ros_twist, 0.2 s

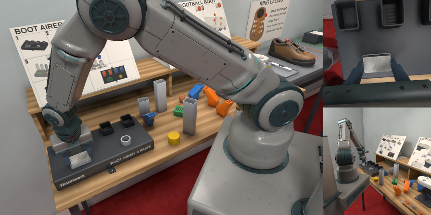R 587 186 75, 18 -11 -98, -53 -85 0, 59. Base. Camera 80 495 603, 41 -72 -56, -88 -46 -5

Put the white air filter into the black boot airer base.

twist: {linear: {x: 0.002, y: 0.001, z: 0.000}, angular: {x: -0.01, y: -0.01, z: 0.01}}
gripper: {position: 0.073}
cmd_vel: {linear: {x: 0.000, y: 0.000}, angular: {z: 0.00}}
